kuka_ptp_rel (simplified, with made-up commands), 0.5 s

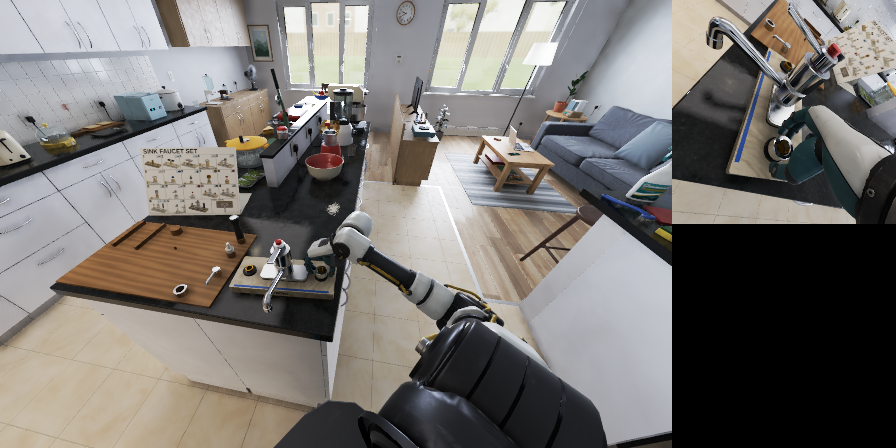R joints 2 46 118 54 -74 -7, 432 -340 57, -1 -1 -100, 88 47 -2, 46, tips 15 16 124, 24 77 126, 6 77 125, -10 41 64, -21 39 59. Torso joints 419. Base. Head -42 38. Camera 56 -64 624, 58 -52 -63, -67 -74 0

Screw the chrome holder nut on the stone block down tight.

PTP_REL {A1 19.28, A2 -8.12, A3 -20.07, A4 19.36, A5 -30.75, A6 -53.12}
SET_ring({ring_x 0.0, ring_y -1.0, ring_z 2.0})
